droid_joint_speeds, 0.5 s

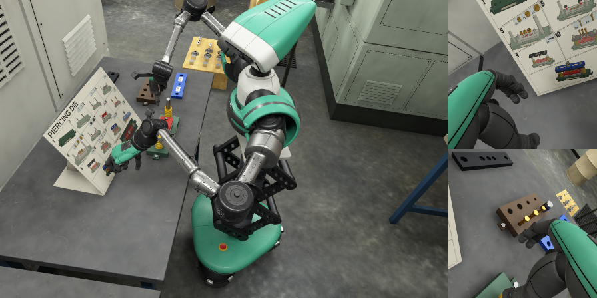R joints 134 40 -131 123 -89 95 -28, 404 -217 991, 0 3 -100, 18 -98 -3, 73, tips 15 3 125, 24 91 126, 7 91 126, -10 40 62, -21 40 57. L joints 78 62 -69 121 55 -78 57, 501 196 1003, -1 0 -100, -100 0 1, 54, tips 15 -12 124, 24 -81 126, 6 -82 126, -10 -40 66, -21 -39 59. Torso joints 270. Base. Camera 368 946 1849, -18 -69 -70, -98 14 11

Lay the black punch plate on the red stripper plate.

[-0.40, 0.39, 0.21, -0.42, -0.73, -0.25, -1.11, 0.19, 0.000, 0.000, 0.000, 0.000, 0.000, 0.000, 0.000, 0.000, 0.000, 0.000, 0.003, 0.004, -0.001, -0.001, 0.002, 0.00, 0.00, 0.00, 0.00, 0.00, 0.00, 0.00, 0.43, 0.000, 0.000, 0.000, 0.000, 0.000, 0.000, 0.000, 0.000, 0.000, 0.000, 0.000, 0.000, 0.000, 0.000, 0.000, -0.001, 0.000, 0.000, 0.000]
